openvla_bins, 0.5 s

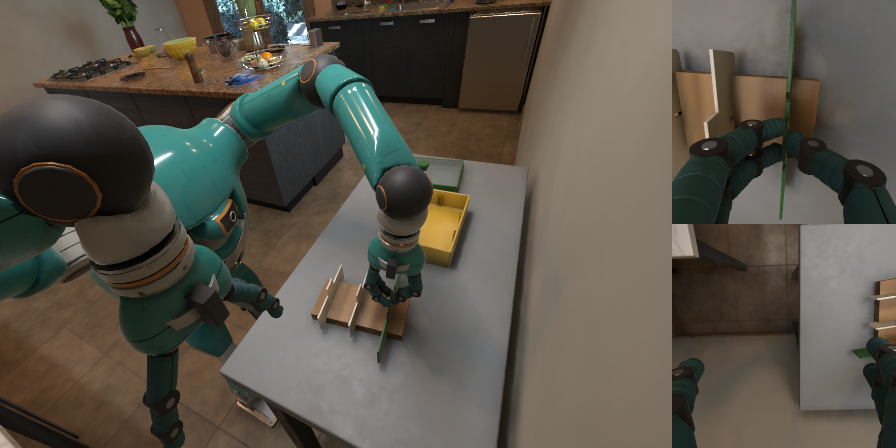R -114 142 329, 13 75 64, 43 -63 65, 126, tips 0 -75 146, 12 74 147, -12 74 147. L 100 132 578, 4 74 67, 94 20 -27, 0, tips 0 8 145, 12 -6 146, -12 -6 146. Base. Camera 552, -13 -75 -64

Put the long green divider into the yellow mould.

128 128 128 128 128 128 255 128 128 128 128 128 128 128 128 128 125 95 104 128 130 130 0 128 125 125 128 130 126 128 131 126 128 128 128
